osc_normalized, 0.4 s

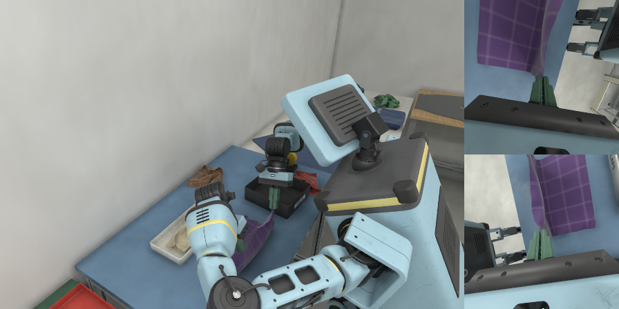R 380 47 119, -20 44 -88, 98 0 -22, 2. L 380 274 116, -31 -21 -93, -95 0 32, 2. Base. Camera 37 838 821, 47 -72 -50, -84 -54 -1

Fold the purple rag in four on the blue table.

[0.248, 0.003, -0.043, -0.065, 0.165, 0.023, 0.95, 0.253, 0.002, -0.040, -0.001, 0.096, -0.001, 1.00, 0.000, 0.000, 0.000]
